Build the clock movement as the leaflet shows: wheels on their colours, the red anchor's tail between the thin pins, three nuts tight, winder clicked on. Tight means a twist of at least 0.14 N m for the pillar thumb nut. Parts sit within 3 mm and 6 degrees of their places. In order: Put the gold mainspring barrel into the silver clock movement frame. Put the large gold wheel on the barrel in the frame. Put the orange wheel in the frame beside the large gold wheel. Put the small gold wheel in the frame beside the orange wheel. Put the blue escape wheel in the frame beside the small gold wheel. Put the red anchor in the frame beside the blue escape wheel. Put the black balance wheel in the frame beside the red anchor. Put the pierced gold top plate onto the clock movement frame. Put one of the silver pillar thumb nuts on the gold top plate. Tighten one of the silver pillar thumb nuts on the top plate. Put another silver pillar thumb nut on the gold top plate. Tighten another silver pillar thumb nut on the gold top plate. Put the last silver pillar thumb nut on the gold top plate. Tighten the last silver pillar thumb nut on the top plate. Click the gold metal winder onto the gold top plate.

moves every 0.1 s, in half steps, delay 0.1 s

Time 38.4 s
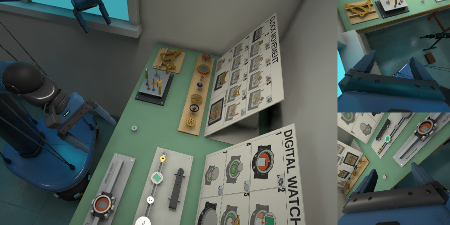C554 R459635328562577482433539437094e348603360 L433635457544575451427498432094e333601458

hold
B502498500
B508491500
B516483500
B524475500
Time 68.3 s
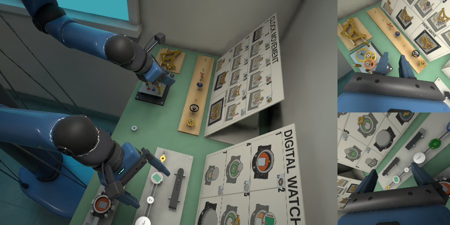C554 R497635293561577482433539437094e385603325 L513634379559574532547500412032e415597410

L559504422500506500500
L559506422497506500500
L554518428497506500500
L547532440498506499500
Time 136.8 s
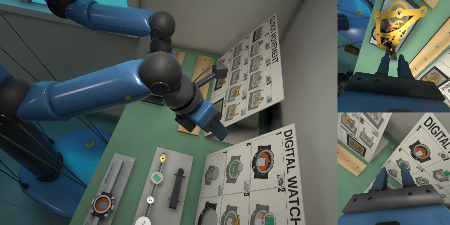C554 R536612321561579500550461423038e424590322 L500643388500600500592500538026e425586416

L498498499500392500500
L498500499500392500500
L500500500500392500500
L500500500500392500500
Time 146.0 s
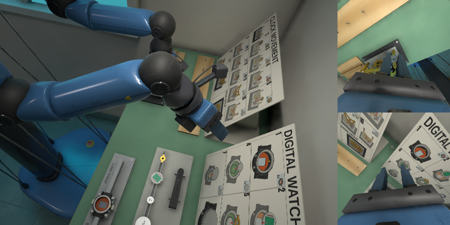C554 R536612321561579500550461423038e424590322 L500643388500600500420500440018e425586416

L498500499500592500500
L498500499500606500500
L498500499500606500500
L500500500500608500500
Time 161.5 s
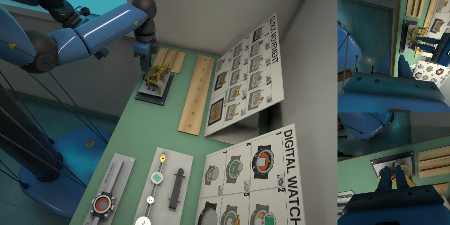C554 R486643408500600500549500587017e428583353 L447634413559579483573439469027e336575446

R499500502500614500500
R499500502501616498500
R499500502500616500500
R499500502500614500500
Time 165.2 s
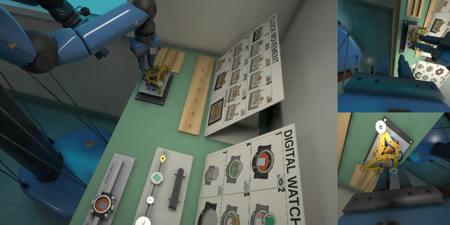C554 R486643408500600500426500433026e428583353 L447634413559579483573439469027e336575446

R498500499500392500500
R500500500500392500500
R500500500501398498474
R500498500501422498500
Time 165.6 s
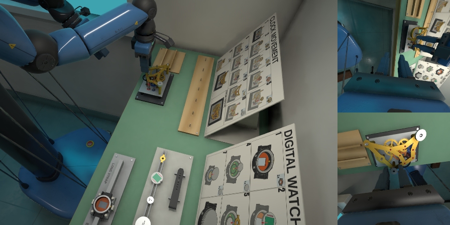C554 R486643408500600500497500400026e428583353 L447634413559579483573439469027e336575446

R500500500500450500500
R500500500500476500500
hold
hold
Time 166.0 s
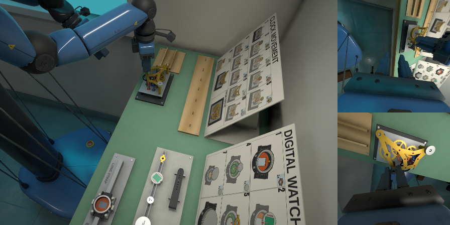C554 R486643408500600500521500402018e428583353 L447634413559579483573439469027e336575446

hold
hold
R500500503500546500500
R500500503500592500500
R500500503500608500500
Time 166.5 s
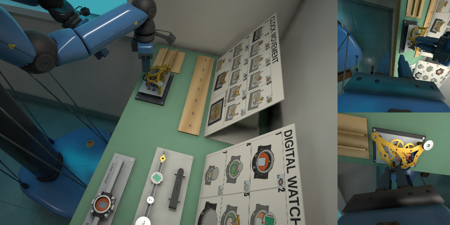C554 R486643408500600500488500401018e428583353 L447634413559579483573439469027e336575446

R500500500500610500500
R500500500500610500500
R500500500500608500500
R500500500500608500500
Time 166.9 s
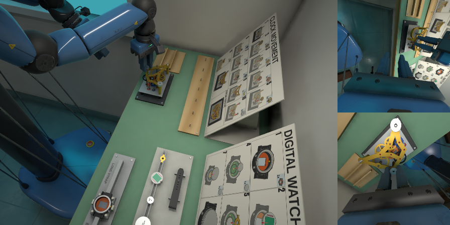C554 R486643408500600500413500451018e428583353 L447634413559579483573439469027e336575446

R500500500500608500500
R500500500500608500500
R498500499500608500500
R498500499500610500500
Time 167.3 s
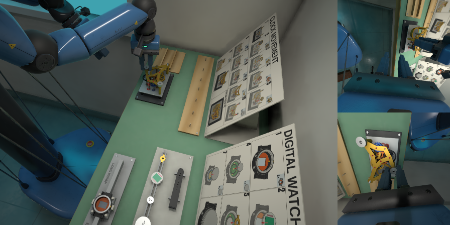C554 R486643408500600500402500521018e428583353 L447634413559579483573439469027e336575446

R497500500500608500500
R497500500500608500500
R497500500502608501500
R497500500502608501500
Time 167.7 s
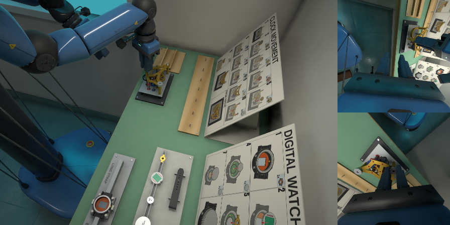C554 R486643408500600500449500586018e428583353 L447634413559579483573439469027e336575446

R497500500500608500500
R497500500500608500500
R496500502502608501500
R496500502502608501500
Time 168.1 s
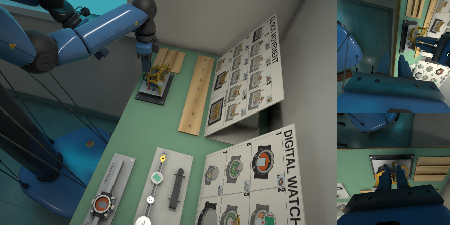C554 R486643408500600500538500592018e428583353 L447634413559579483573439469027e336575446

R497500500500608500500
R499500502500608500500
R499500502500608500500
R499500502502608501500
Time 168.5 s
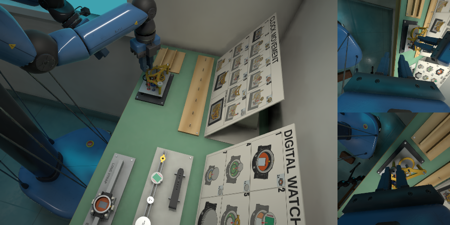C554 R486643408500600500594500535017e428583353 L447634413559579483573439469027e336575446

R499500502502608501500
R499500502500608500500
R499500502500604500510
R499500502500578500508
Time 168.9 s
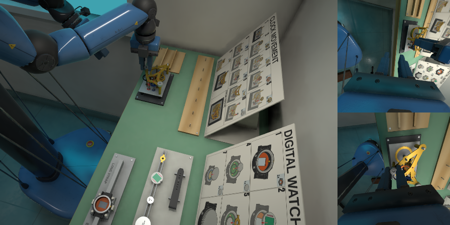C554 R486643408500600500594500465017e428583353 L447634413559579483573439469027e336575446

R499500502500548500500
R499500502500524500500
hold
hold
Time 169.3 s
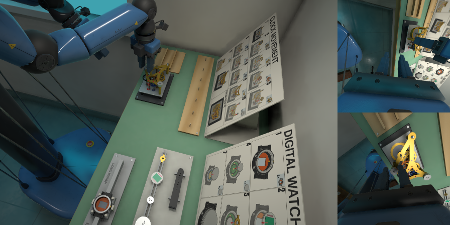C554 R486643408500600500584500445027e428583353 L447634413559579483573439469027e336575446

hold
hold
hold
hold
hold
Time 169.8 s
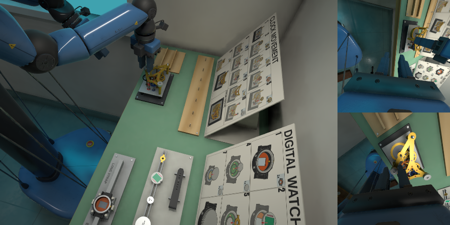C554 R486643408500600500584500445025e428583353 L447634413559579483573439469027e336575446

R500500500500454500500
R500500500500408500500
R500498500500394500500
R500498500500392500500
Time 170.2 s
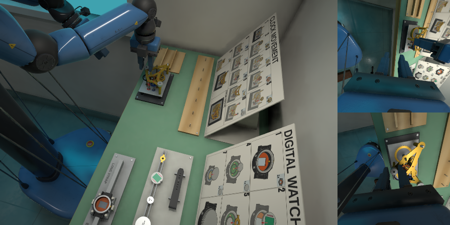C554 R486643408500600500600500496025e428583353 L447634413559579483573439469027e336575446

R500500500500392500500
R498500499500392500500
R498500499500392500500
R500500500500392500500
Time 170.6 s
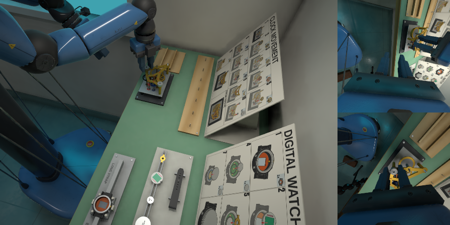C554 R486643408500600500570500571025e428583353 L447634413559579483573439469027e336575446

R500500500500392500500
R500500500500392500500
R500500500500392500500
R500498500500392500500
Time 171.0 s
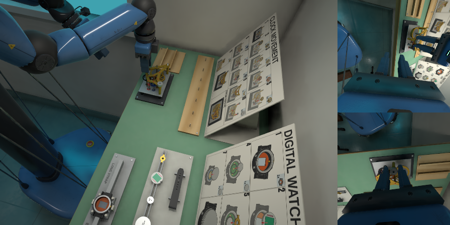C554 R486643408500600500486500599025e428583353 L447634413559579483573439469027e336575446

R500498500500392500500
R500500500500392500500
R500500500500392500500
R500500500500392500500
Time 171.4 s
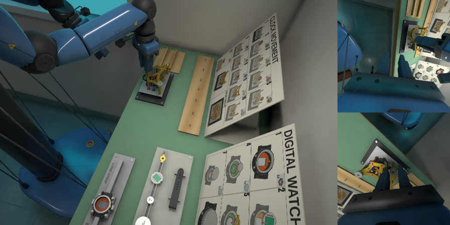C554 R486643408500600500424500565025e428583353 L447634413559579483573439469027e336575446

R500500500500392500500
R500500500498392499500
R500498500498392499500
R498498499500392500500
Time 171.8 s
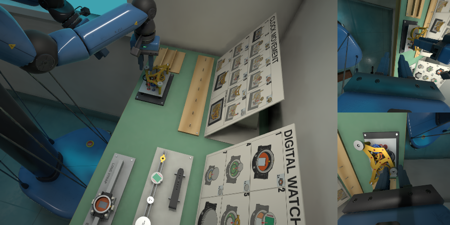C554 R486643408500600500401500488025e428583353 L447634413559579483573439469027e336575446

R500500500500392500500
R500500500500392500500
R500500500500392500500
R500500500500392500500
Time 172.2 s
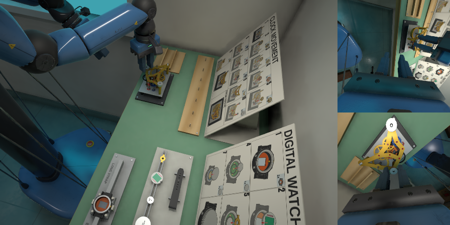C554 R486643408500600500441500419025e428583353 L447634413559579483573439469027e336575446

R500500500500392500500
R500498500500396500474
R498498499500422500500
R500500500500452500500
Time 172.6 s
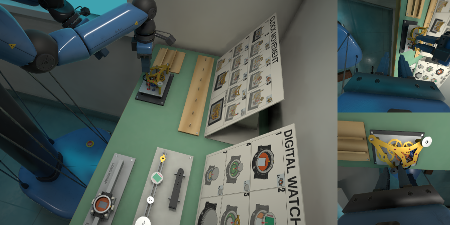C554 R486643408500600500510500401025e428583353 L447634413559579483573439469027e336575446

R500500500500476500500
hold
hold
hold
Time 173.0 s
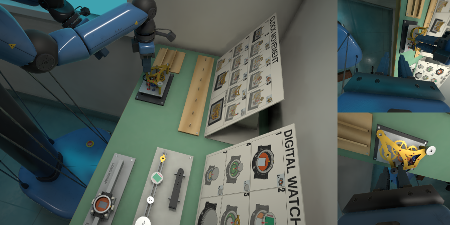C554 R486643408500600500521500402018e428583353 L447634413559579483573439469027e336575446

R499500502
hold
hold
R499500502500546500500
R499500502500592500500
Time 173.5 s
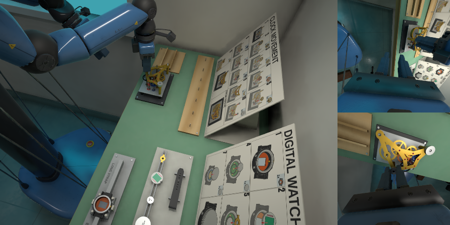C554 R486643408500600500507500400017e428583353 L447634413559579483573439469027e336575446

R499500502501608498500
R499500502501608498500
R499500502500608500500
R499500502502608501500
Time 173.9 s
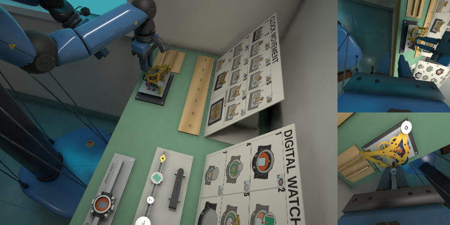C554 R486643408500600500425500434017e428583353 L447634413559579483573439469027e336575446

R499500502502608501500
R499500502500608500500
R499500502500608500500
R499500502500608500500
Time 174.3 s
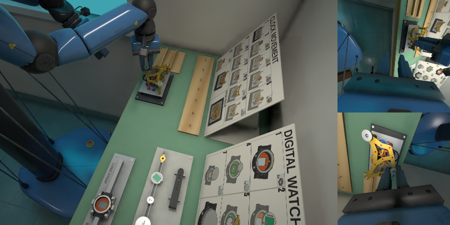C554 R486643408500600500400500500017e428583353 L447634413559579483573439469027e336575446

R497500500500608500500
R497500500500608500500
R497500500500608500500
R497500500500608500500
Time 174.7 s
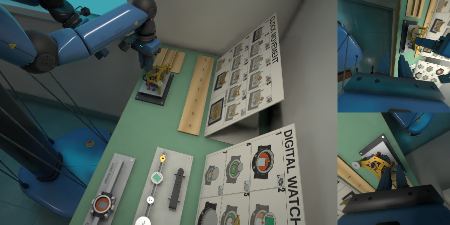C554 R486643408500600500440500580017e428583353 L447634413559579483573439469027e336575446

R497500500500608500500
R497500500500608500500
R497500500500608500500
R497500500500608500500
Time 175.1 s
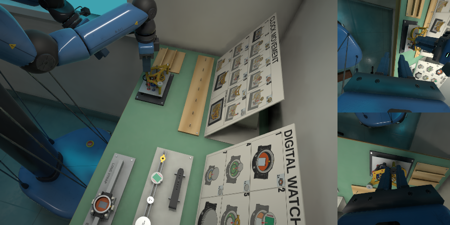C554 R486643408500600500508500600017e428583353 L447634413559579483573439469027e336575446

R496500502500610500500
R498500503501610498500
R498500503501608498500
R498500503502608501500
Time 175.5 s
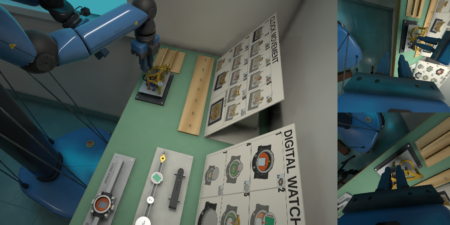C554 R486643408500600499579500561017e428583353 L447634413559579483573439469027e336575446

R498500503502608501500
R498500503500608500500
R498500503500606500500
R499500502501602498510
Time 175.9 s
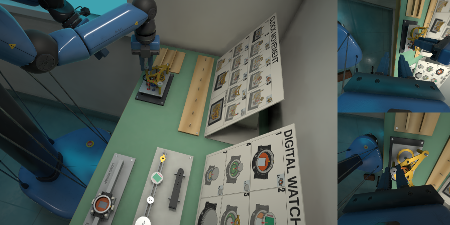C554 R486643408500600499599500484017e428583353 L447634413559579483573439469027e336575446

R499500502501578498509
R499500502500550500500
R499500502500524500500
R499500502
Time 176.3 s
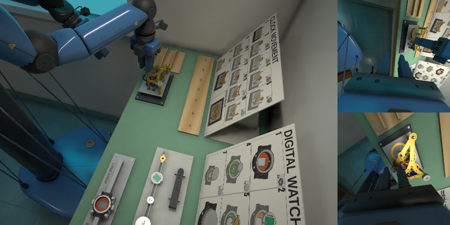C554 R486643408500600500584500445026e428583353 L446634413559579483573439469027e336575446

hold
hold
hold
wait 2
R500500500500454500500
